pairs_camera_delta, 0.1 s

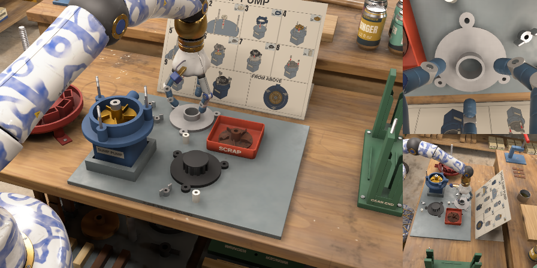R -24 -86 1173, 0 79 61, -62 -48 62, 66, tips 0 -41 147, 35 20 146, -35 20 147. Base. Camera 1530, 1 -79 -62

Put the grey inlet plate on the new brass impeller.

position x=+0 y=+13 z=+10 rotation rx=+0.7 ry=-1.8 rz=-1.7 grip=+1 thumb thumb_x=+0 thumb_y=+0 thumb_z=+0 index index_x=+0 index_y=+0 index_z=+0 middle middle_x=+0 middle_y=+0 middle_z=+0
